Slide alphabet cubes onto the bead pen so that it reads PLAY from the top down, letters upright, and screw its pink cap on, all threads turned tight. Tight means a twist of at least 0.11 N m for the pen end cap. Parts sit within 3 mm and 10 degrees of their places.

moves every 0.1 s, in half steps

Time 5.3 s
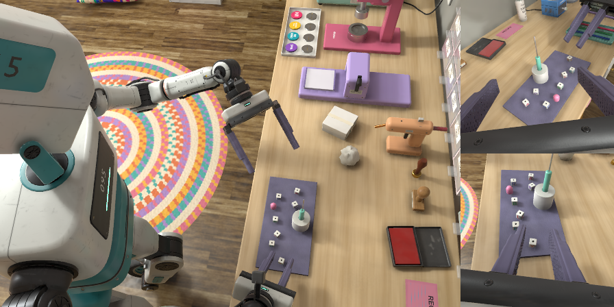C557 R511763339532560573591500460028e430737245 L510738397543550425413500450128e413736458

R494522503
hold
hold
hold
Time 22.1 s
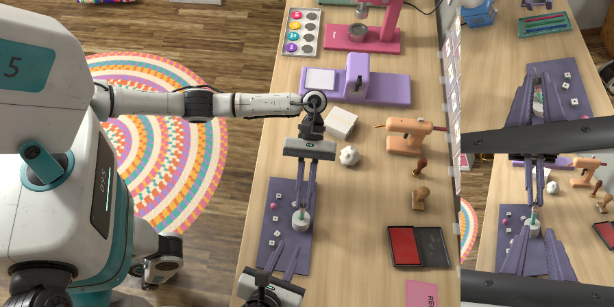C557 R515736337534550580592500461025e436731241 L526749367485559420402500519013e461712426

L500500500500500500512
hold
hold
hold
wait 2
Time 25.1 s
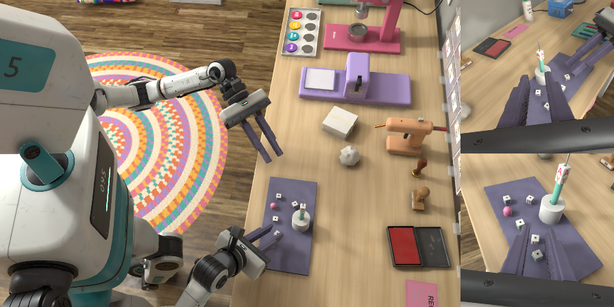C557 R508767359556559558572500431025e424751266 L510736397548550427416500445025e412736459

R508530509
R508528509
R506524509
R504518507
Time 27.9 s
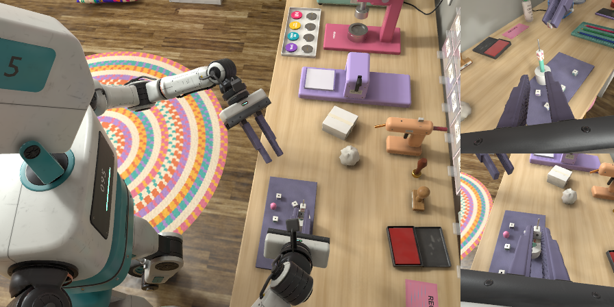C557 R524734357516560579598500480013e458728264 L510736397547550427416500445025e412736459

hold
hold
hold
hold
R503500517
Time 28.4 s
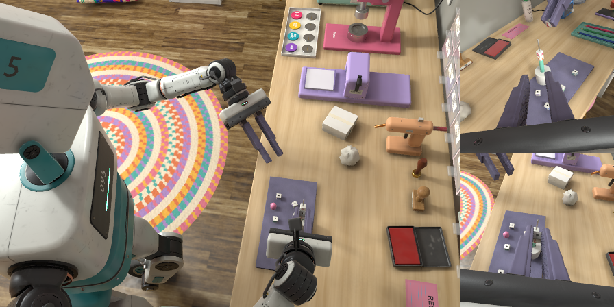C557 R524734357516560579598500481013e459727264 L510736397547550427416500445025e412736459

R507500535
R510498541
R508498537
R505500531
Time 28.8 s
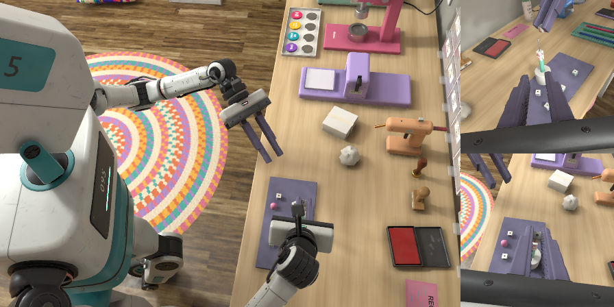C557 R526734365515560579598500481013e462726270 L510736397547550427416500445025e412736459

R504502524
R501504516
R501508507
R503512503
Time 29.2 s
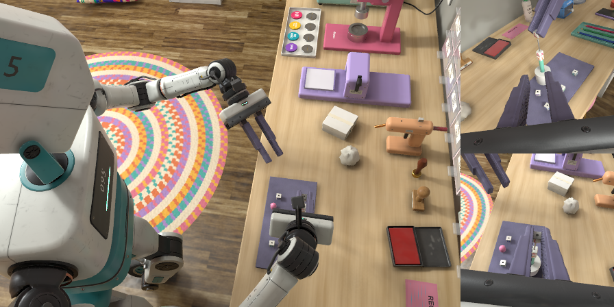C557 R526735369516560579598500481013e463726273 L510736397547550427416500445025e412736459

R501514501
R500516500
R500520500
R500530500
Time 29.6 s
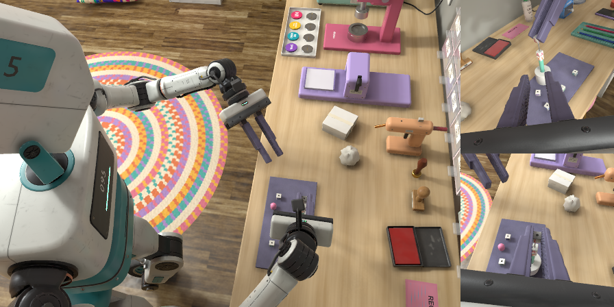C557 R526738369516560579598500481013e462727273 L510736397547550427416500445025e412736459

R499536499
R499528499
R500518500
hold
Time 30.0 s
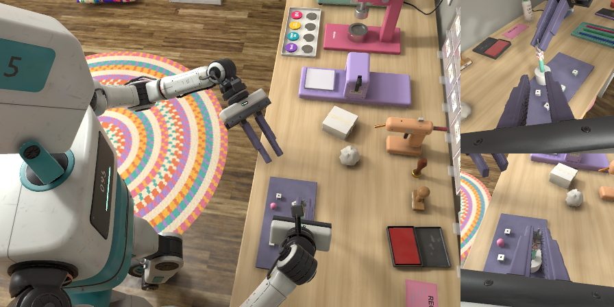C557 R526744369516560579598500481013e460729272 L510736397547550427416500445025e412736459

R500502500
hold
hold
R500500500500500500512
hold
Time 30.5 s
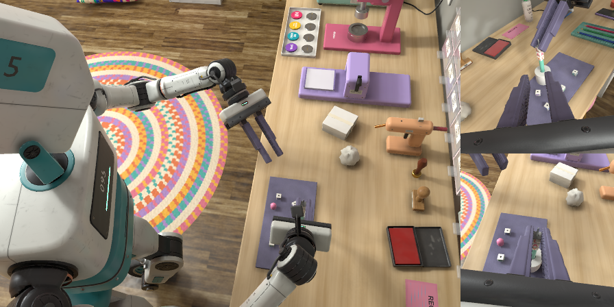C557 R526745369516560579598500481017e460729272 L510736397547550427416500445025e412736459

hold
hold
R500500497 L501502499
R497496483 L507516493501504501500
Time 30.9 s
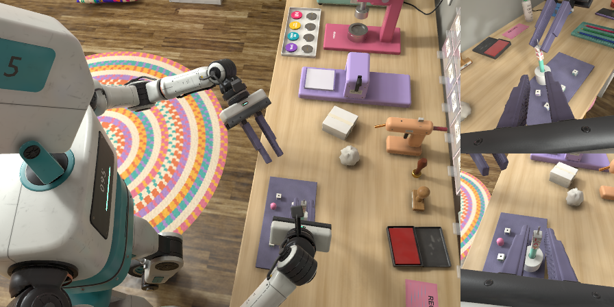C557 R526745368516560579598500481025e460729272 L510737397547550427416500446025e412736459

R492490463 L514532486503506503500
R488484442503502500500e478508457 L521548479506508503500
R481480429504506499500e464514446 L526562475506510503500
R474480422507514499500 L530570471506510503500
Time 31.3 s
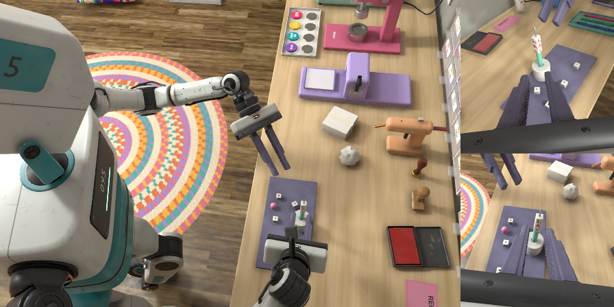C557 R523742357518558579598500478025e455731263 L514746392541553426413500451025e417737455

R469480423510518499500 L531572469507510504500
R469480429511518497500 L527568471507510504500
R472480435510516499500 L526560475507508501500
R479486450507512499500 L520546483506506500500
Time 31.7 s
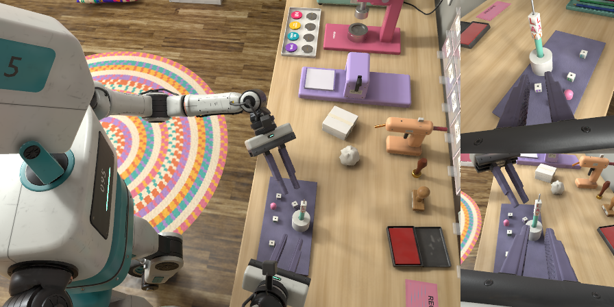C557 R516737340531552580593500464025e440734248 L521762385534558426409500459025e425738448

R488490467504508499500 L514530489504504501500
R494494483503504500500 L506516494
hold
R500502500500500500500 L500500500
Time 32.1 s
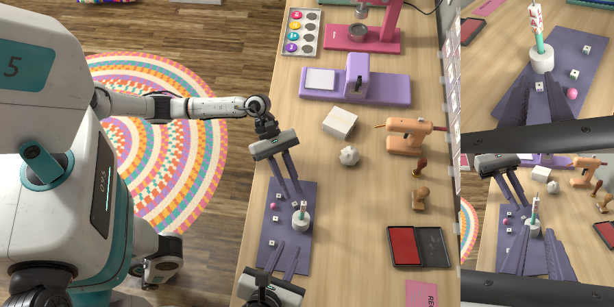C557 R515736336534550580592500461025e436734244 L522765384532559426408500460025e427738446

hold
L501502499
L503512494e502508487
L504526490500502500500
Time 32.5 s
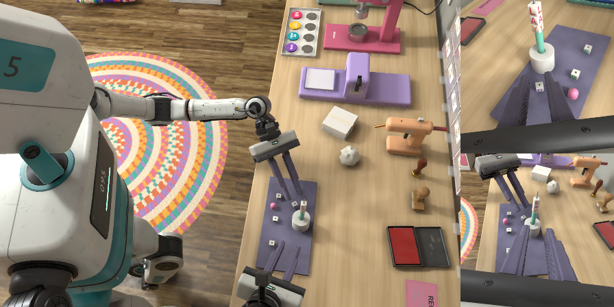C557 R515736337534550580592500461025e436734244 L522767383532559426408500460025e427739445

L503532489
L504528490
L504524490
L504520493
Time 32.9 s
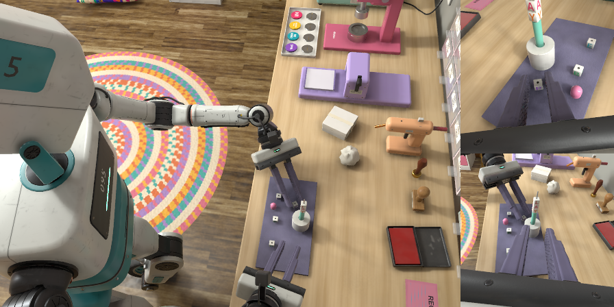C557 R515736337534550580592500461025e436734244 L523773381532559426408500461025e428740442

L501510496
hold
hold
L500500500500500500475
hold
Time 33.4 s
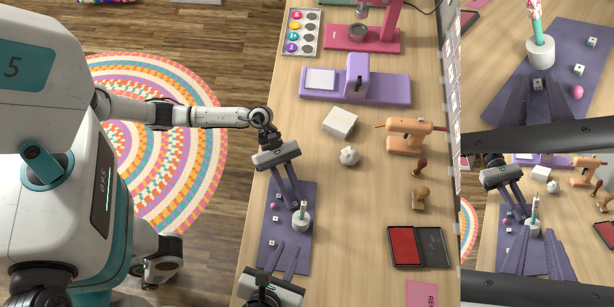C557 R515736337534550580592500461025e436734244 L523774381532559426408500461025e428740442

hold
hold
hold
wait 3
L496482510
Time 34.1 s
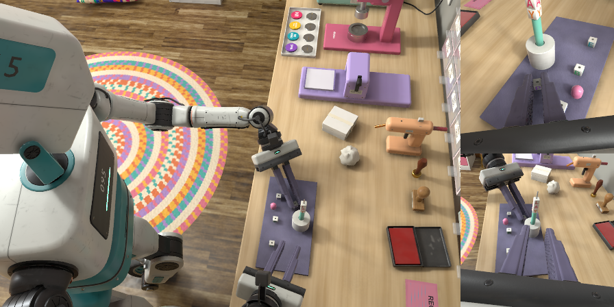C557 R515736337534550580592500461025e436734244 L523774381532559426408500461013e428740442

L494462520500502500500
L493438524500508500500
L494422517500514500500
L499418504500522500500
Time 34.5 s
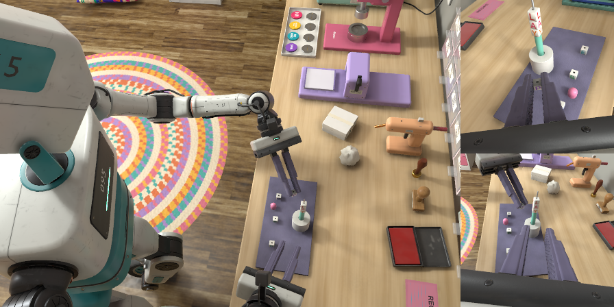C557 R515736337534550580592500461025e436734244 L522761385528559424406500465013e430736447

L506422492500530500500
R500500500 L509426486500534500500
L510432485500534500500e575444471
L513444485500532500500
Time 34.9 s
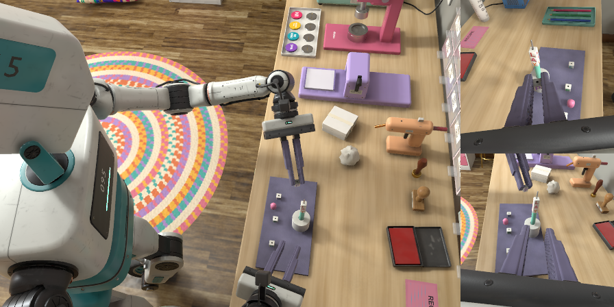C557 R515736337534550580592500461025e436734244 L524747383512559420401500486013e445725444

L514454483500532500500
L516462485501530499500
L516470485501528499500
L513480487501520501500
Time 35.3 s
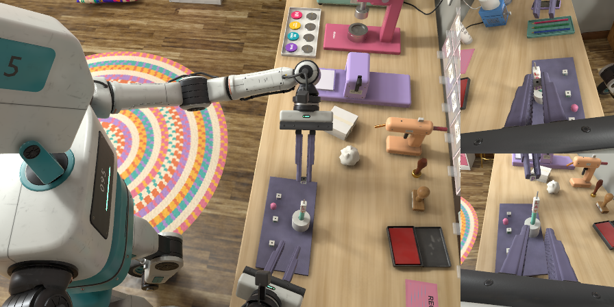C557 R515736337534550580592500461025e436734244 L527736379490558419401500513013e460709434

L507486493501512501500
L503494497501506499500
hold
hold
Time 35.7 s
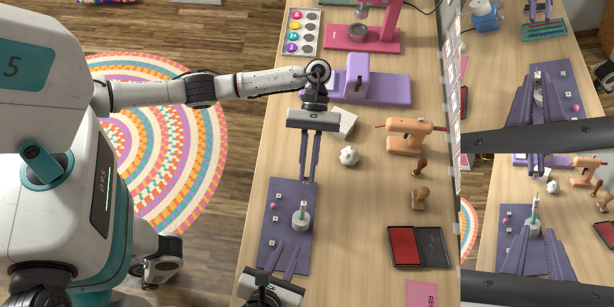C557 R515736337534550580592500461025e436734244 L528734378485559421402500519013e464703431

L499500484
L496500467
L493500462
L493500465
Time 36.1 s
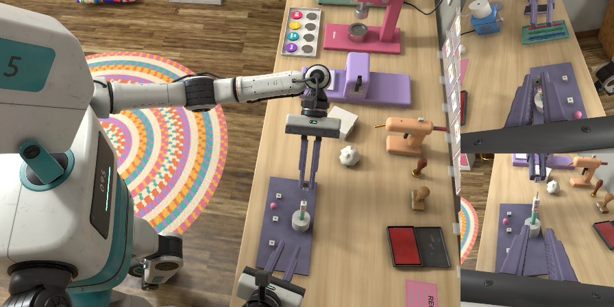C557 R515736337534550580592500461025e436734244 L527734373485559421402500519013e463705429

L493502470
L496502476
L497504486
L499508493
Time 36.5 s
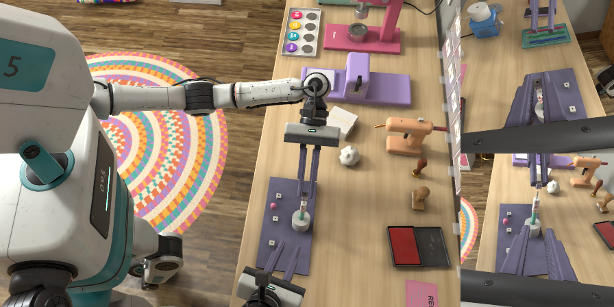C557 R515736337534550580592500461025e436734244 L526735368485559421402500519013e462708428

L500512497
L501514499
L500520500
L497526500
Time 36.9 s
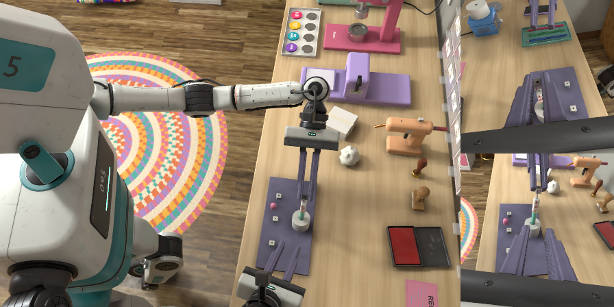C557 R515736337534550580592500461025e436734244 L526738367485559421402500519013e462709428

L497522500
L500516500
L500508500
hold
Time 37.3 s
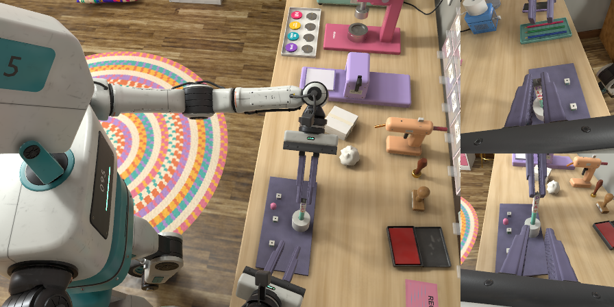C557 R515736337534550580592500461025e436734244 L526742367485559421402500519013e461710428

hold
L500500500500500500512
hold
hold
hold
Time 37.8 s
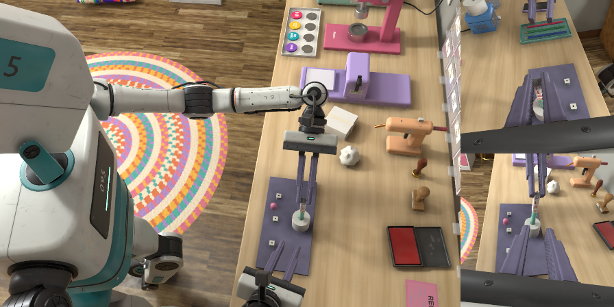C557 R515736337534550580592500461025e436734244 L526742367485559421402500519023e461710428

hold
hold
R500500503 L501500504
R497508511493498501500 L505496520
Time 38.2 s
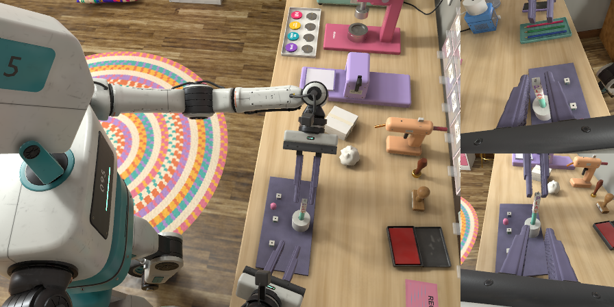C557 R515736337534551579592500461025e436734244 L526742368485559421402500519025e461710428

R496516521486494506500 L505488540
R494524534480488508500 L502482562499496501500
R491530545474486508500 L497476576497490500500
R491532548472486508500 L485470582496482501500e461532563
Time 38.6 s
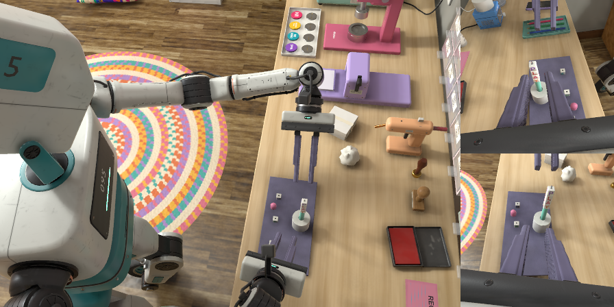C557 R513742345523565572595500469025e445731250 L526737382490558419401500513025e460709435

R490532547470484510503 L475468583496478501500
R490532547469484508500 L472468583494476500500
R490532547469484505500 L474468582493476501500
R490532547469484505500 L474468582493476501500
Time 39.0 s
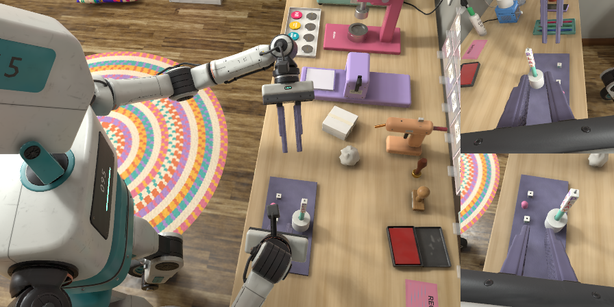C557 R511748354512579559598500480025e459726263 L521731398503555417400500496025e447717450

R493530547469486505500 L474466582493476501500
R493530547470486504500 L474468579493478499500
R493530544469484503500 L477472571493480499500e452508536
R493530544469484503500e528472585 L483480554494486500500e464506524
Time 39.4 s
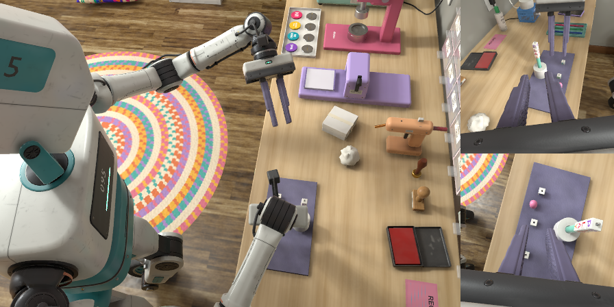C557 R510756366502593537600500493028e469720279 L515723417520551416403500477025e435719461

R493528544470486501500 L488486537497490500500e477500517
R494528545470486498500 L494494517
R495528544469484497500
R495528541470486498500 L500500500
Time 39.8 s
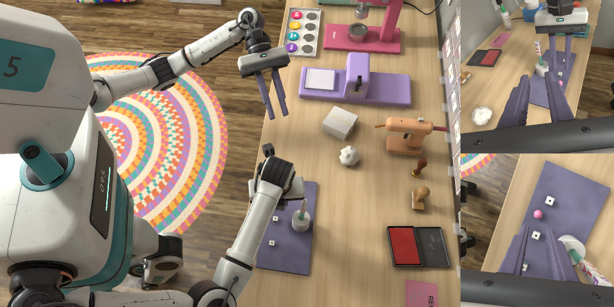C557 R508763376499599514600500505028e472712299 L514722420523550416403500474025e431719463

R497524540475488497503
R497516531480490497500
R498510521486492497500
R500506508
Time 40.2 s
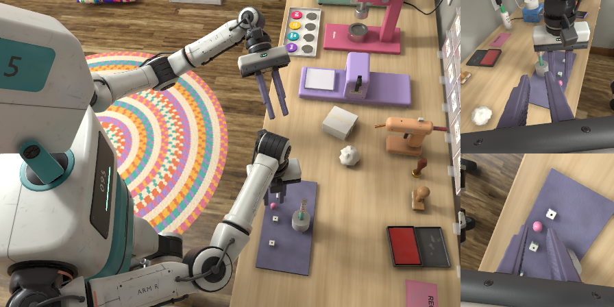C557 R508766382500600500599500512031e471705316 L514722420522550416403500474025e432719463

hold
R500500500500500500500
hold
hold
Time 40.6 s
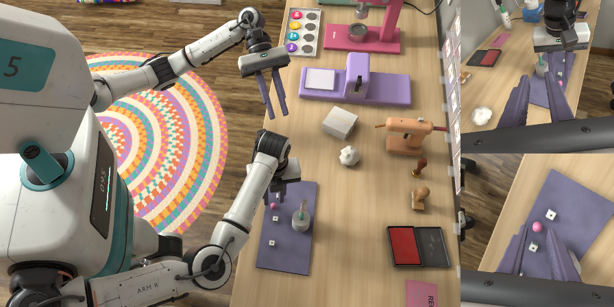C557 R508766382500600500599500512031e471705317 L514722420522550416403500474025e432719463

hold
hold
R500516500
R500530500
R500536500
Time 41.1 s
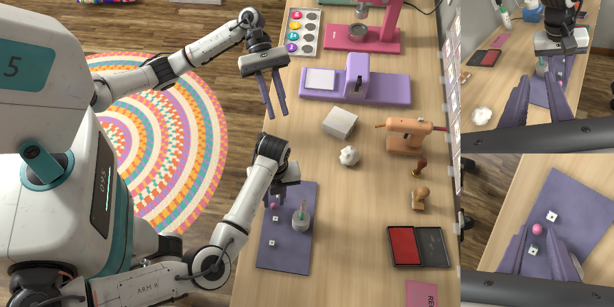C557 R508770381500600500599500512031e470706317 L514722420522550416403500474025e432719463

R500534500
R500528500
R501520499
R501512499
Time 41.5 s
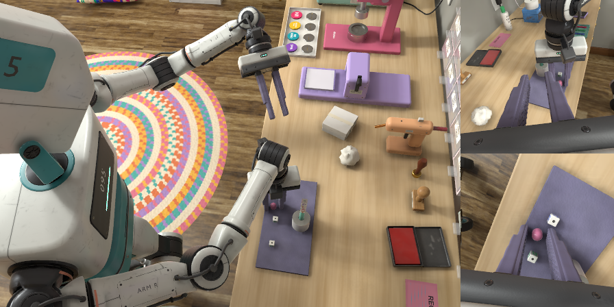C557 R508776381500600500599500512031e469708317 L514722420522550416403500474025e432719463

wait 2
R499498501500500500469
hold
R500500500
hold
